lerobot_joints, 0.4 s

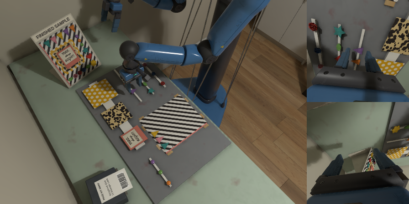R joints 25 -9 135 10 -106 -21, 397 -326 953, 37 0 -93, 0 100 0, 94. L joints -28 16 90 0 -106 -62, 478 6 858, 0 0 -100, 100 1 0, 47. Torso joints 703. Base. Camera 768 560 1692, -32 -43 -84, -81 59 0
{"right_j1.pos": 25.3, "right_j2.pos": -9.0, "right_j3.pos": 135.1, "right_j4.pos": 9.5, "right_j5.pos": -105.9, "right_j6.pos": -21.1, "right_grip.pos": 100, "left_j1.pos": -27.9, "left_j2.pos": 15.7, "left_j3.pos": 90.5, "left_j4.pos": -0.3, "left_j5.pos": -106.0, "left_j6.pos": -61.6, "left_grip.pos": 50, "t1.pos": 703.3, "forward.pos": 0.0, "left.pos": 0.0, "turn_left.pos": 0.0}

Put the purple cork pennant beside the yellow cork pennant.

{"right_j1.pos": 25.3, "right_j2.pos": -9.0, "right_j3.pos": 135.1, "right_j4.pos": 9.5, "right_j5.pos": -105.9, "right_j6.pos": -21.1, "right_grip.pos": 100, "left_j1.pos": -27.8, "left_j2.pos": 15.6, "left_j3.pos": 88.4, "left_j4.pos": -0.3, "left_j5.pos": -103.8, "left_j6.pos": -61.6, "left_grip.pos": 50, "t1.pos": 703.3, "forward.pos": 0.1, "left.pos": 0.1, "turn_left.pos": 0.0}
